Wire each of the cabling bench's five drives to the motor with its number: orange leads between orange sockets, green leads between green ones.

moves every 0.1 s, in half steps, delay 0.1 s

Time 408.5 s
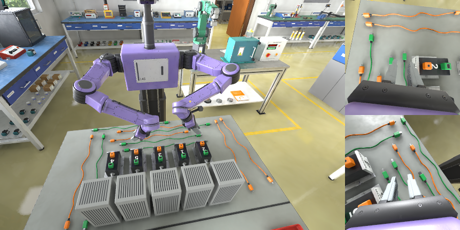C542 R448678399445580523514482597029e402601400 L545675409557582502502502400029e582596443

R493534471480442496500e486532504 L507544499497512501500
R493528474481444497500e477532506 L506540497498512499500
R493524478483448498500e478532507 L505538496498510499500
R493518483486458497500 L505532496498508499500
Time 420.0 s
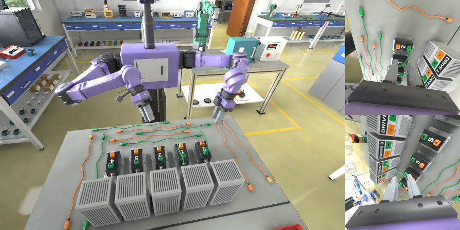C542 R476628382534582454442557559027e378609408 L557630389485599491518494402027e599589470

R409592578520538547500e500458496 L481526583508500455500
R408596567520538547500e510462494 L471560584510498451500
R412600555520538547500e514472491 L464588581510498451500
R419606538519540546500e527484487 L461612570511498454500
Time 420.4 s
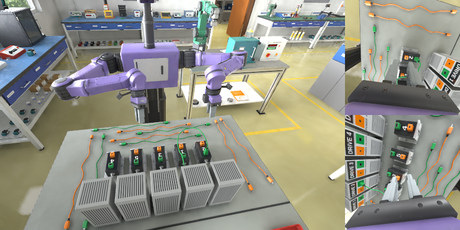C542 R461644395500592461446533577027e377602408 L554636403514599496517494402027e599587471

R425610526518540543500e530494486 L461626556513500459500
R433614514514542542500e535512485 L462636541513500462500
R442612507512540538500e537522486 L463638530514500465500
R450608505509536534500e541532488 L467632523512502468500
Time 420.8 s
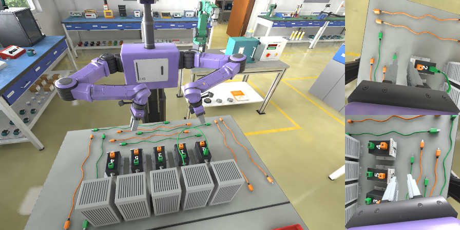C542 R448663400468591474461512591027e381601406 L547658413539592503516497401027e594589460

R457600504507532529500 L469622520510502473500
R469582504506526523500 L474600515507502479500
R478564504504520518500 L479580514503502486500e452540450
R486548504502514513500e515518497 L484560512500500491500e469536470
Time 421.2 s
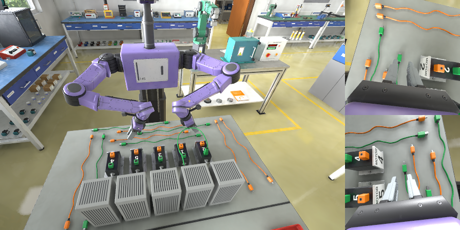C542 R441680400449585486477503597027e388607404 L542679416554584508515500401027e582595443

R492536502502510510500e516520500 L489546512500500496500e481534481
R496522503502506505500 L494526508
hold
R500502500
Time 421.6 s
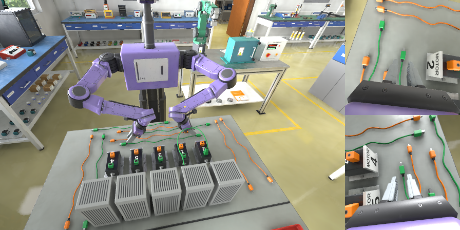C542 R439687401443582490483500599027e392610403 L540687418557582509515500401027e578601439

L499500502500500500500
hold
hold
R483512498499500511500 L515512501502498488500
R467526494497502523500 L530526503503496477500
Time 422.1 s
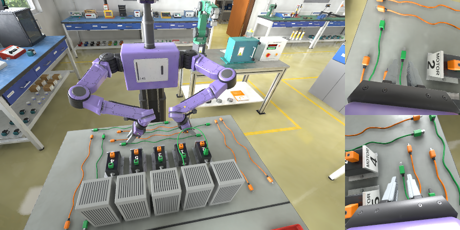C542 R439687400443582490483500599027e392611403 L540687418557582509515500401027e578601439

R457536491496502529500 L541534504504496471500
R459534492496500529500 L542534506504496471500
R467526494495500522500 L533526506503498477500
R477518497496500516500 L522518505502500483500
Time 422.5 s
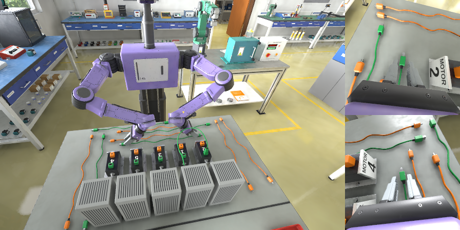C542 R433692399432572489484500599027e397611402 L546692419568572512517500402027e573603435

R487510500e506510501 L512510502
hold
hold
hold
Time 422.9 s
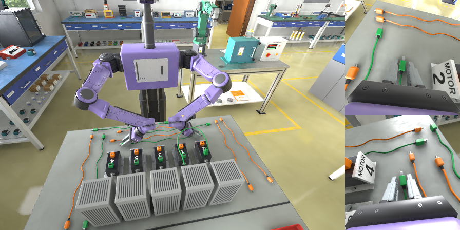C542 R430694399427567488484500599027e399613402 L549694419573567513517500402027e570604433

R500500500500500500473 L499500502500500500473
hold
hold
hold
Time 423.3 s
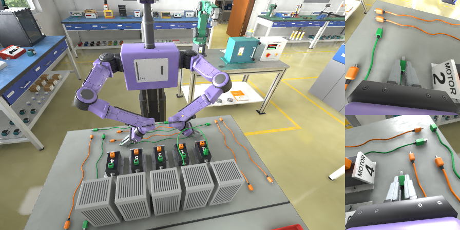C542 R430694399427567488484500599015e399613402 L549695419573567513517500402015e570604433

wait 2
R500478500 L498474499501502507500e524488515
R502454501500500496500 L498444499500504516500
R502436501499500488500 L494410494499506531500
R504428502498502483500e453452502 L490388488496506546500e594444584
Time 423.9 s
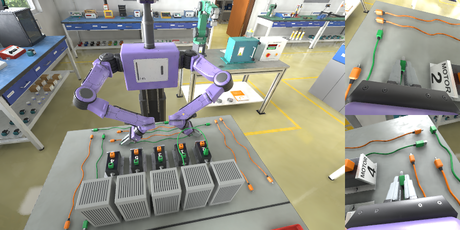C542 R430691399427568488484500599015e398610402 L549691419571570512516501401015e573602435

R503426499498504478500e443456508 L486374479495508556500
R503426495499504477500e439458513 L485368469493508560500
R502426492500502475500e436464518 L483370464492510562500
R502430492501502473500 L482376461490512561500
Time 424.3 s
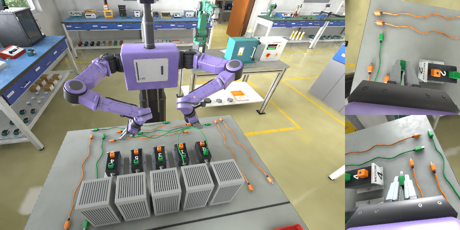C542 R430678399436576488486503599015e389602403 L546670416546588507511502401015e589593452

R498432490501502473500 L478386461490516561500
R496434491500502475500 L473398461489520560500
R494438490502502476500 L467410460489522560500
R492440489502502476500 L462420457487522559500
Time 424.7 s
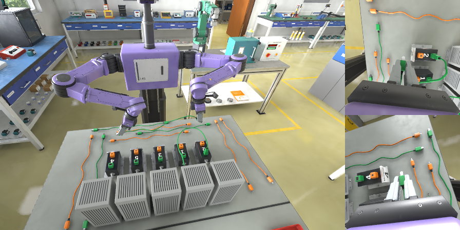C542 R430666397450586489488505599015e377597408 L543649409511599499502499400015e598590467

R490444488502502476500e447490535 L457432450483524557500
R487446486501502478500e446496537 L452440445479524557500
R484446487502502479500 L445450437475522555500
R481444485503502477500 L441456428474520554500
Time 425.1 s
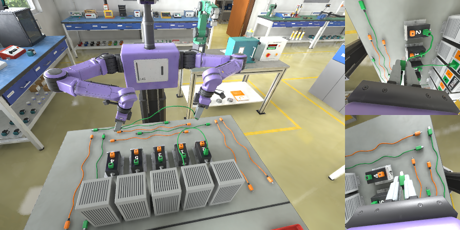C542 R429656395463592490490506599015e367594414 L535637401476597491489488401015e600592472

R479446484502502474500 L433470417467518553500
R478446482502502474500 L424480405464516551500
R477446479503502472500 L414494393459512548500
R476446476504502471500 L405504384455506546500
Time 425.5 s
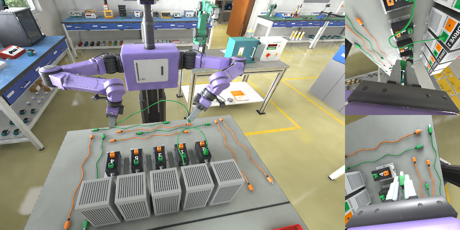C542 R425646392477597492492506599015e358593422 L524630387445581480485467407015e599595469

R476446473503500468500 L396514381452500543500e465564434
R477448470504500466500 L386518383452496540500
R479450464504498463500 L377516391451490537500
R483454459505498462500 L369512397449486536500
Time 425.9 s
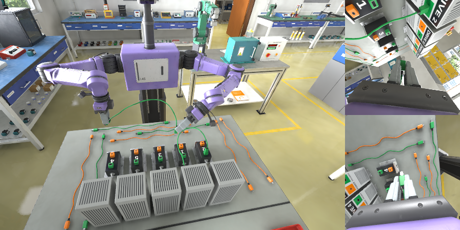C542 R421636388496600494493505600015e350593431 L506631366426556463495440420015e593604457

R486460450504496459500 L364502407450484535500
R493468440502494454500e489516517 L359496416451482533500e411568428
R504486420502492449500 L357502424453484525500e399554426
R511510406502492445500 L359520434455484517500e392520422
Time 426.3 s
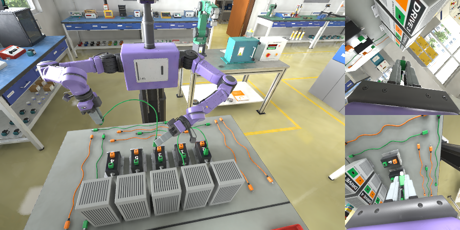C542 R419629379521598498492504600015e347594436 L483632349421526444515420442015e580616444

R522550399504492446500 L378562444460486499500e393488425
R529586402506492451500 L407600453464486483500e397488438
R532612419506494463500 L439620465466486471500e409504458
R529622441508496472500 L462620478466484466500e423520475
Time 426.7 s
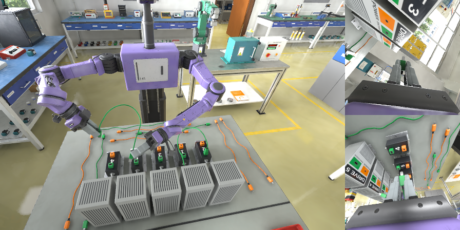C542 R422635363551586503488504599015e350599431 L461640338426507433522409466015e562619432

R524622463509496480500 L479598489465478468500e439526488
R517616477507496483500 L489572494466474471500
R511594488504496488500 L495542497469472477500
R505572496504496493500 L500522496474474484500
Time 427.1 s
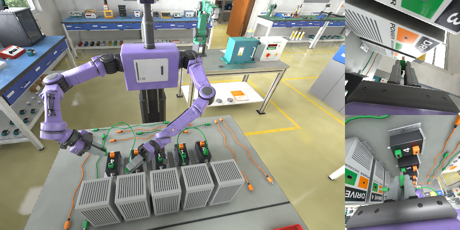C542 R426656354564577509485501599015e355608425 L457657334436505423507401488015e550622428

R503556499 L504508488484482492500
R502546501 L506502480491490495500
R502532501 L504500484
R502516501500500500500 L503500490500498500500
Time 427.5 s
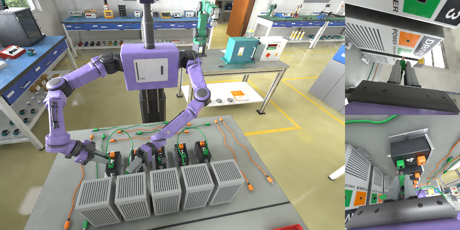C542 R427667353566574511483500599015e358612423 L457660332446500416500400500015e545625428

hold
hold
hold
hold
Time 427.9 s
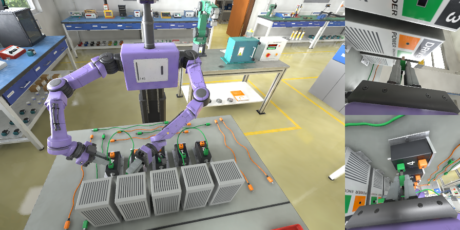C542 R427669353566574511483500599015e358612423 L457660331447500415500400500015e544625428

hold
R500498500
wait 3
R502502501 L500500496
R500506500 L501500489
R500510500 L501500485
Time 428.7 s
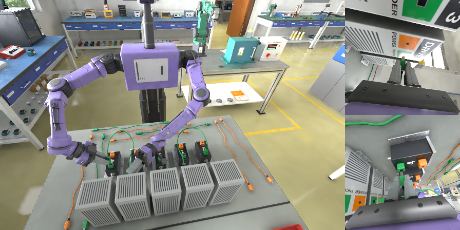C542 R427669353566574511483500599015e358612423 L457660331447500415500400500015e544625428

R501514498 L502500483
R501518498499500502500 L503502481500498500500
R502520496 L503502481
R502518496 L504504484
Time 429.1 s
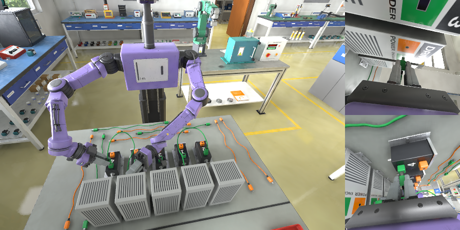C542 R427671353566574511483500599015e359613422 L458660328447500415500400500015e542624427

L503504490501498498500
hold
hold
hold
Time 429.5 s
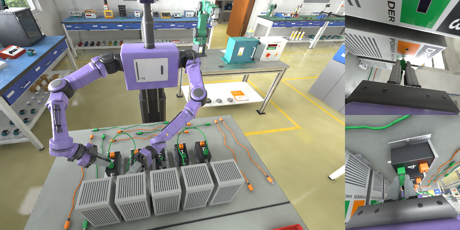C542 R427673353566575511483500599015e360613422 L458660327447500415500400500015e541624427

R504516493501500503500 L504506484500498500500
R504524493500500504500 L504506475500496500500
R505524491 L505508473
R505522491
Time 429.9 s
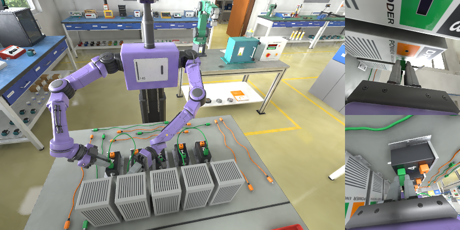C542 R427674353565575511483500598015e360614421 L458660326448499415500400501015e539625427

hold
L504508480
hold
hold
R503510495502502501500 L502506492503498499500e504506500
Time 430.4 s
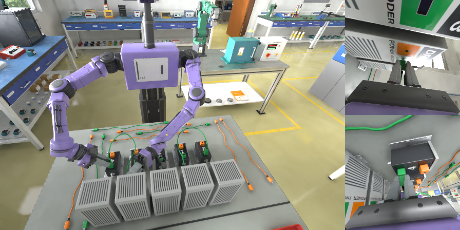C542 R427674353565575511483500599015e361614421 L458660326448499415500400501015e538625427

R502498496 L502504501503500499500e516504504
R502496496e494502506 L501504503
hold
L501504503
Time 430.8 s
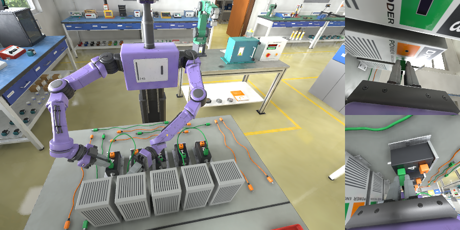C542 R427674353565575512483499599015e360614422 L458660326448500415500400501015e540625427

hold
hold
R503496495498500499512 L501504503500502500512
hold
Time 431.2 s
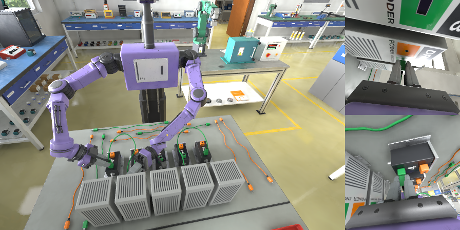C542 R427674353564576512483499599015e360614422 L458660326448500415500400501015e540625427

hold
R502500501 L502500501
hold
hold
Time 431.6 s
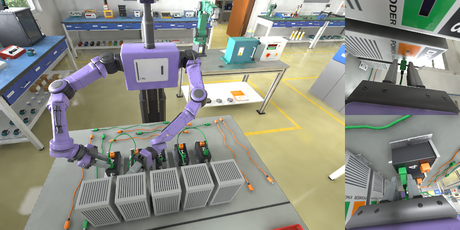C542 R427673352565575512483500599027e360614422 L458660326447500415500400501027e541625427

hold
hold
hold
R481480497 L515500524
R464460495 L527498544502502501500
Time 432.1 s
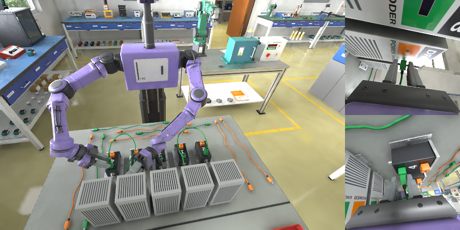C542 R427673352565575511483500599027e360614422 L458660326447500415500400500027e541625427

R460452495501504503500 L531494548512512502500
R470456500503504506500 L524484536525526504500
R476450503502504513500 L516470520539534507500
R479432505501502519500 L514452512548534507500
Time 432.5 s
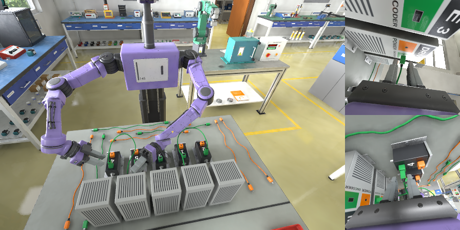C542 R421666352564576511485499599027e357611423 L462659333442504419501400494027e551622429

R482402513496498529500 L514418512552532509500
R487380525492496536500e487452507 L519388519550528508500
R498380533490498540500 L538374539541526508500e568458525
R507394538492500541500 L561376560533524506500e582452537
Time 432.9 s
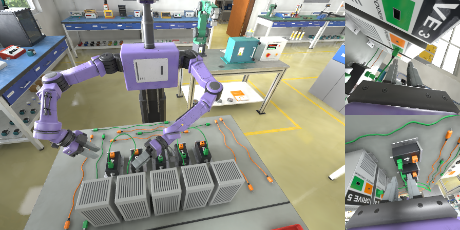C542 R418651354551585510485498599027e355603425 L465647335427522435502406465027e561614430

R516418538494502537500 L582398580526522502500
R521438536498504533500 L597422595522518496500
R528458537500504530500 L606450608523514492500
R530470537502504526500 L607470618525512486500
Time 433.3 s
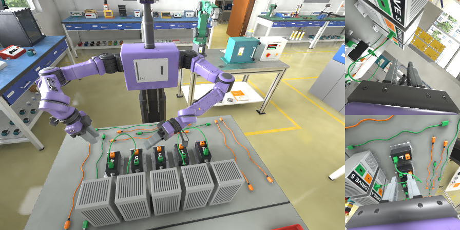C542 R420635360531595505486499599027e355596425 L478629348420531450498414449027e577605438

R531478539503504524500 L606490624527508483500
R532486542503504524500 L604504628531504480500e573464609
R533492545502502526500 L601518630535500478500e564476613
R537498549499500527500 L601528630538494475500
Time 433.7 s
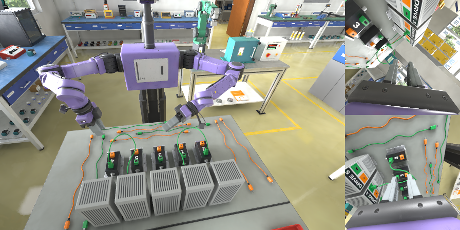C542 R425631367516599506490496599027e358592422 L496625369421546459488424437027e593597456

R539502555498496529500 L599540630542490472500
R540510562497496530500 L597552624545484467500
R539518566497494532500 L592560608545480463500
R537528567494492533500 L588566590543478457500
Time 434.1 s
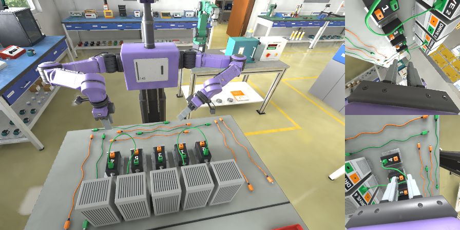C542 R432631376498600505489495599027e363587418 L514632391432566468482443420027e601594476

R533536565492492532500e545486472 L585572570539476453500
R532544563493492530500e547488471 L583574558535476451500
R532552563493494526500e553494469 L579576547533476447500
R531560562494494524500 L577576543529476445500
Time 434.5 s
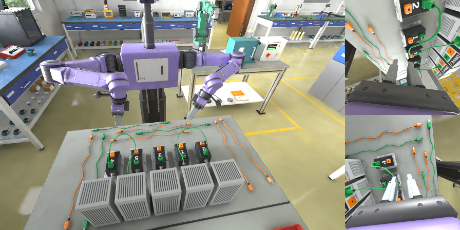C542 R438637388478598500486497599027e370584413 L529644405456587478483469407027e603594485

R531568562495496522500 L574580544526476443500
R532576560495496522500 L572580547524476442500
R535584562498498521500e581518464 L569582553521476443500
R537590563499500520500e591530465 L567582561518476441500
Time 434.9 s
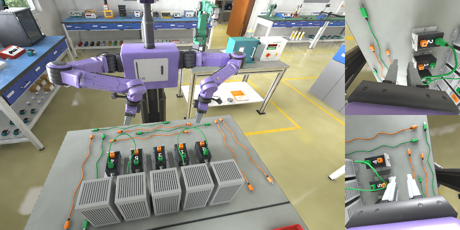C542 R444648399464593496483498599027e381583407 L542657413489599490490489401027e602593482

R539600566497500519500e599542467 L563582572516476440500
R542606570497500519500e608550471 L555582584513478441500e489516460
R544606571496500516500e612558480 L546576588509478444500
R542600565495498513500e605564490 L537570588507480449500
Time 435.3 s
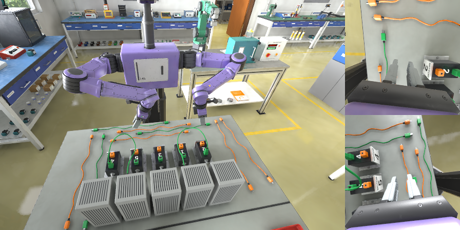C542 R451666410452588494483498599027e399589401 L553672425525597501503501400027e601594476

R537584554494496511500 L528556576505484457500
R531568544496496507500 L521544563502486467500
R524550531497496505500 L514534546500490475500
R520536522498496504500 L510526537501492480500
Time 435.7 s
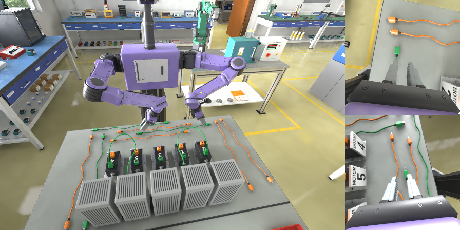C542 R458681421445583491482499598027e417599400 L559683439549587508514501401027e599598469

R511522513 L505516521
hold
L501502503
hold
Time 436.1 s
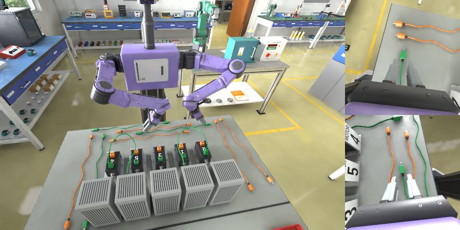C542 R460686423444582489480500598027e422602401 L560686444556582510518500402027e597599464

hold
hold
hold
R482514495496502512500 L515514501502498488500
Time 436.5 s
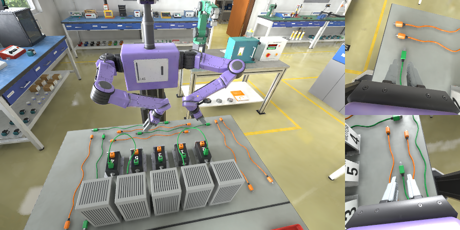C542 R460686424444582489480500598027e422602401 L560686444556582510518500402027e597599464

R465528493495504522500e524512506 L532528503503494477500
R455536492493502530500e534520509 L543536505504496471500
R457534491496500529500e531524510 L542536506506498472500
R467528494497500523500 L533528506505500478500
